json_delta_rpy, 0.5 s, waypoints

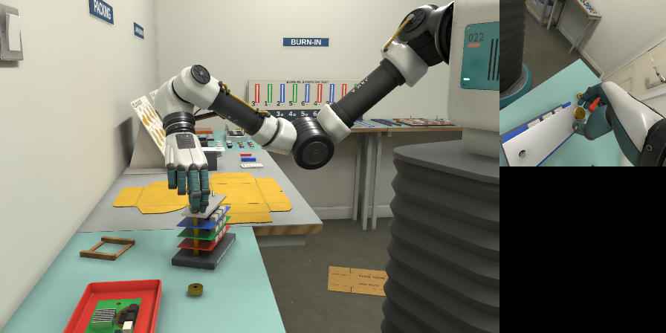R 500 -282 930, 0 0 -100, 12 99 0, 35, tips 15 22 124, 24 72 125, 6 72 125, -10 41 66, -21 39 59. Base. Camera 757 500 1190, -42 -88 -22, -90 43 0

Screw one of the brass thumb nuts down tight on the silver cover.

{"arm": {"position": {"x": 0.6, "y": 0.4, "z": -0.2}, "rotation": {"roll": 0.0, "pitch": 0.0, "yaw": -0.1}, "grip": 0.03, "thumb": {"thumb_x": 3.0, "thumb_y": 35.6, "thumb_z": -11.8}, "index": {"index_x": -1.8, "index_y": -20.7, "index_z": -5.6}, "middle": {"middle_x": -1.0, "middle_y": -19.2, "middle_z": -5.9}, "ring": {"ring_x": 0.0, "ring_y": 0.0, "ring_z": -3.0}, "little": {"little_x": 1.0, "little_y": 0.0, "little_z": -3.0}}, "base": {"forward": 0.1, "left": 0.1, "turn_left": 0.0}}
